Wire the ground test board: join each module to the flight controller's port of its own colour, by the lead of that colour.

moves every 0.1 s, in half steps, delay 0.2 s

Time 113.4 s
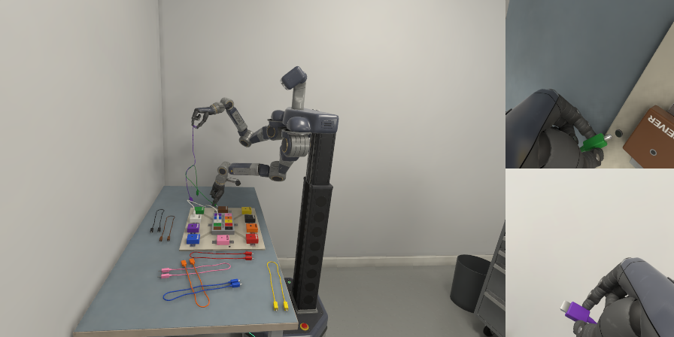C516 R420552635459586470422450462006t516531625i516559626m506544565r490542558l479541553e495578701 L451665622462586466493460409000t515464624i516441625m506456571r490460562l479461556e539603597

R488482516e501484506 L526488532516494481500
R486478517 L530492531516494481500m500500497r500499498l500499498
R483474523 L533496528516492481500
R483474523 L535498528516492483500m500500497r500499498
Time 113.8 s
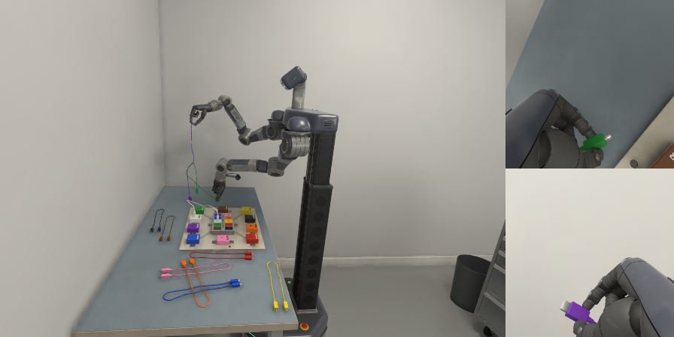C516 R416548639459586470422450461006t516531625i516559626m506544565r490542558l479541553e494575701 L455661630475594475491472404000t515464624i516441625m506456567r490460559l479460553e536598601

R483474523 L535500526514494483500
R483474523 L536502522514494485500m500499498r499499499l500499499
R483474523 L538504521513492487500e513510497
R483476523 L540504521511492488500e519520490
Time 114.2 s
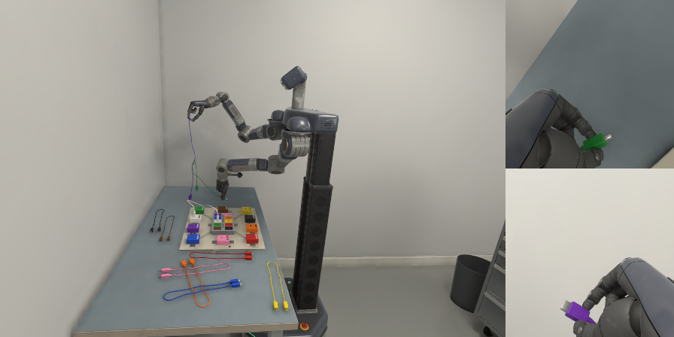C516 R412543645459586470422450461006t516531625i516559626m506544565r490542558l479541553e492571701 L463661637490598485494485401000t515464624i516441625m506456564r490459557l479460552e537596602

R481474522 L541506519508494490500r500498499
R481474522 L541506517508496492500
R483474523 L544508516508496492500
R482474525 L544508516506496493500
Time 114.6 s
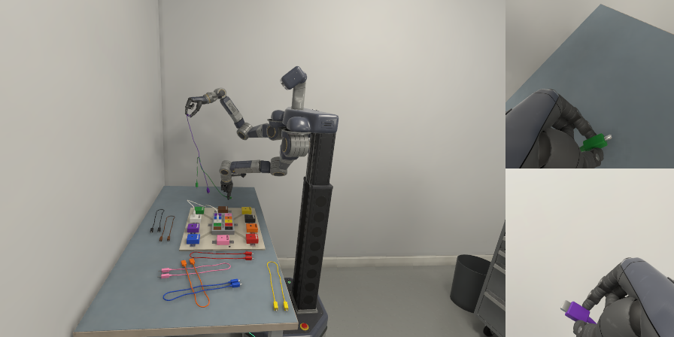C516 R407538650459586470422450461006t516531625i516559626m506544565r490542558l479541553e490566701 L472662643500600493498493400001t515464624i516441625m506455563r490458556l478459551e541598601

R482474525 L544508516505496495500
R483474523 L544508514505496495500
R483474521 L544508512
R483478521 L543508510
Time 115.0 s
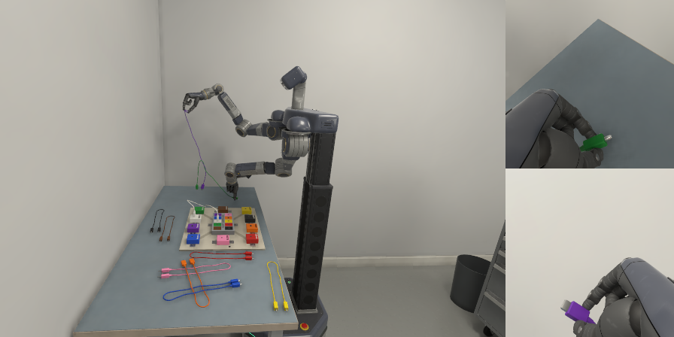C516 R402532656459586470422450461006t516531625i516559626m506544565r490542558l479541553e488561700 L481664647505600498501498400001t515464624i516441625m506455563r490457556l478459551e548599601

R484478519 L538508506500500498500
R486478517 L522504503
R488480516
R488482516
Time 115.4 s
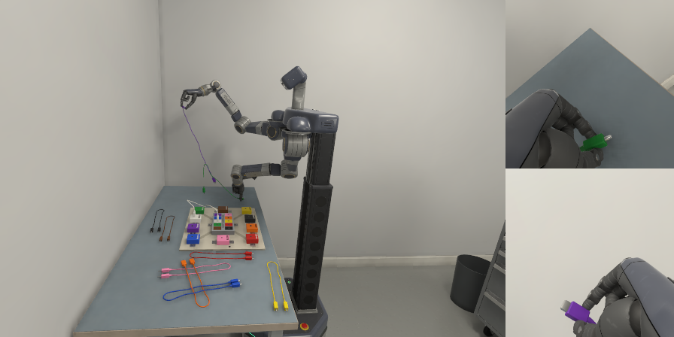C516 R398528661459586470422450461006t516531625i516559626m506544565r490542558l479541553e486556698 L489666649507600500502499400001t515464624i516441625m506455563r490457556l478459551e555600600

R489484514
R494488507
hold
hold
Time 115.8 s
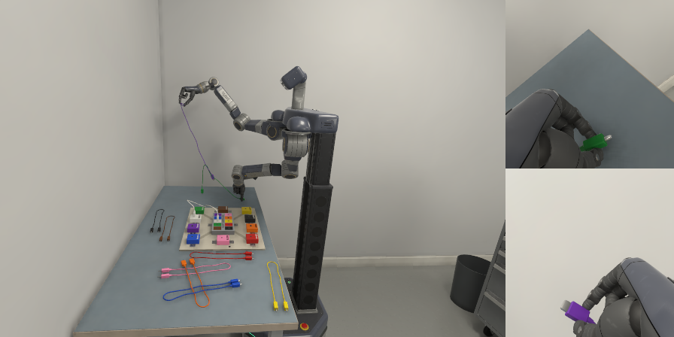C516 R394524666459586470422450461006t516531625i516559626m506544565r490542558l479541553e485551696 L491667650507600500502500400001t515464624i516441625m506455563r490457556l478459551e555600600

hold
hold
hold
hold
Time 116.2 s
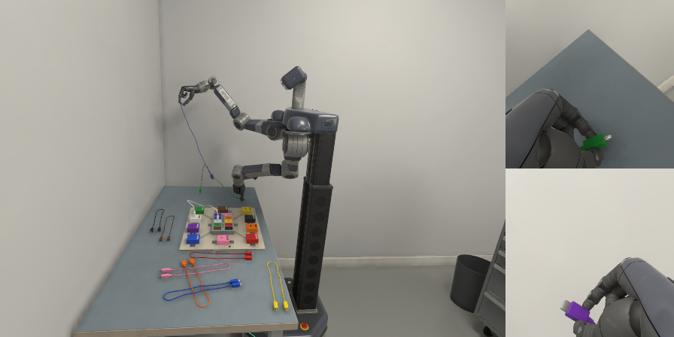C516 R394523666459586470422450461006t516531625i516559626m506544565r490542558l479541553e485550696 L491667650507600500502500400001t515464624i516441625m506455563r490457556l478459551e555600600

hold
hold
hold
hold
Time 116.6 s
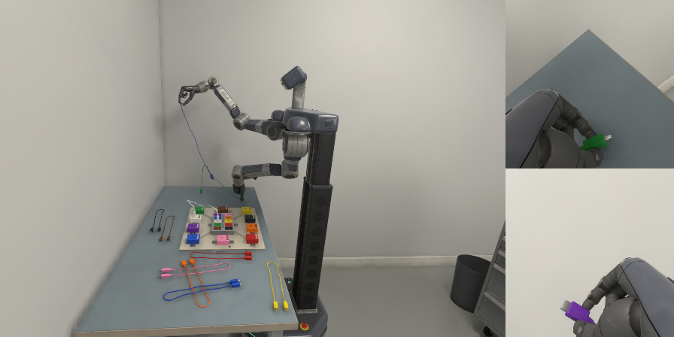C516 R394523666459586470422450462006t516531625i516559626m506544565r490542558l479541553e485550696 L491667650507600500502500400001t515464624i516441625m506455563r490457556l478459551e555600600

hold
hold
hold
hold
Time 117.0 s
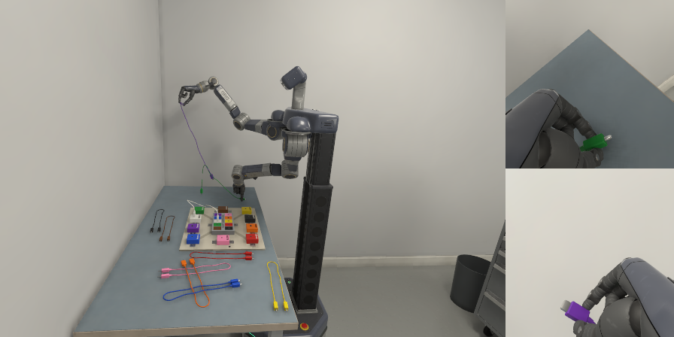C516 R394523666459586470422450462006t516531625i516559626m506544565r490542558l479541553e485550696 L491667650507600500502500400001t515464624i516441625m506455563r490457556l478459551e555600600

Le499518487
Le498536473
Le493540466
Le491536467
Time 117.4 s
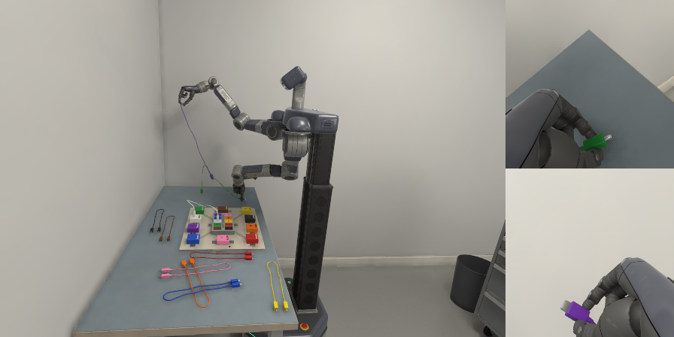C516 R394524666459586470422450462006t516531625i516559626m506544565r490542558l479541553e485550696 L491667650507600500502500400001t515464624i516441625m506455563r490457556l478459551e555602599

L502500498e489534467
Le487532466
R502496502500502500500 L509500498502500500500
R497496512500506500500 L517500496502500502500e508514481
